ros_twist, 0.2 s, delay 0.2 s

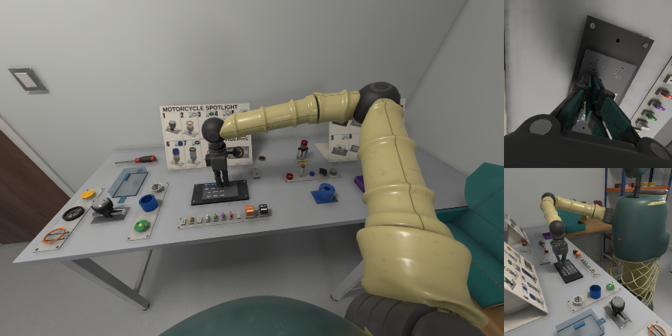R 656 -89 46, 0 0 -100, -98 21 1, 4. Base. Head -20 39. Camera 130 -30 533, 73 -27 -63, -34 -94 0

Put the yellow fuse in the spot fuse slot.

twist: {linear: {x: -0.001, y: -0.001, z: -0.015}, angular: {x: 0.00, y: 0.00, z: 0.00}}
gripper: {position: 0.000}
cmd_vel: {linear: {x: 0.000, y: 0.000}, angular: {z: 0.00}}
head: {pan: 0.00, tilt: 0.00}
